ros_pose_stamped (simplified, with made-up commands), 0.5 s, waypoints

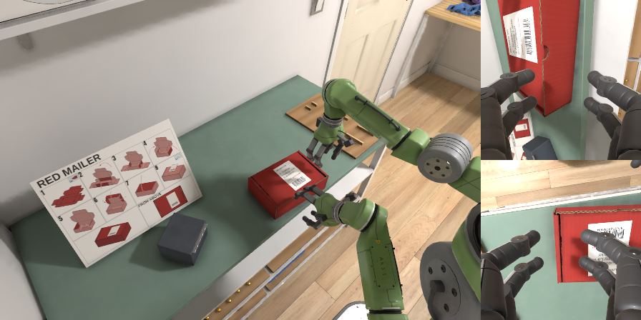R 542 -133 946, -3 1 -100, 9 100 0, 46, tips 19 -31 147, 18 31 147, -18 31 147, -18 -31 147. L 470 17 881, 74 -7 -67, -67 5 -74, 60, tips 18 38 147, 18 -38 147, -18 -38 146, -18 38 147. Base. Camera 161 537 1703, 53 -43 -73, -63 -77 0
right_pose: {position: {x: 0.5417, y: -0.1334, z: 0.9458}, orientation: {x: -0.046, y: -0.999, z: -0.002, w: 0.016}}
right_gripper: {position: 0.0459}
right_thumb: {thumb_x: 0.0186, thumb_y: -0.0311, thumb_z: 0.1468}
right_index: {index_x: 0.0184, index_y: 0.0307, index_z: 0.1466}
right_middle: {middle_x: -0.0184, middle_y: 0.0305, middle_z: 0.1466}
right_ring: {ring_x: -0.0184, ring_y: -0.0306, ring_z: 0.1465}
left_pose: {position: {x: 0.4699, y: 0.0166, z: 0.8808}, orientation: {x: -0.620, y: 0.672, z: -0.300, w: 0.272}}
left_gripper: {position: 0.0604}
left_thumb: {thumb_x: 0.0183, thumb_y: 0.0382, thumb_z: 0.1466}
left_index: {index_x: 0.0184, index_y: -0.0382, index_z: 0.1468}
left_middle: {middle_x: -0.0184, middle_y: -0.0380, middle_z: 0.1463}
left_ring: {ring_x: -0.0184, ring_y: 0.0381, ring_z: 0.1466}
base: {forward: 0.0000, left: 0.0000, turn_left: 0.000}

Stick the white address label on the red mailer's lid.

right_pose: {position: {x: 0.5487, y: -0.2194, z: 0.9698}, orientation: {x: -0.042, y: -0.999, z: 0.002, w: 0.019}}
right_gripper: {position: 0.0462}
right_thumb: {thumb_x: 0.0186, thumb_y: -0.0313, thumb_z: 0.1467}
right_index: {index_x: 0.0184, index_y: 0.0311, index_z: 0.1465}
right_middle: {middle_x: -0.0184, middle_y: 0.0309, middle_z: 0.1465}
right_ring: {ring_x: -0.0184, ring_y: -0.0310, ring_z: 0.1464}
left_pose: {position: {x: 0.4930, y: 0.1076, z: 0.9258}, orientation: {x: -0.638, y: 0.686, z: -0.257, w: 0.236}}
left_gripper: {position: 0.0617}
left_thumb: {thumb_x: 0.0183, thumb_y: 0.0387, thumb_z: 0.1466}
left_index: {index_x: 0.0184, index_y: -0.0391, index_z: 0.1468}
left_middle: {middle_x: -0.0184, middle_y: -0.0389, middle_z: 0.1463}
left_ring: {ring_x: -0.0184, ring_y: 0.0390, ring_z: 0.1466}
base: {forward: 0.0002, left: -0.0004, turn_left: 0.000}
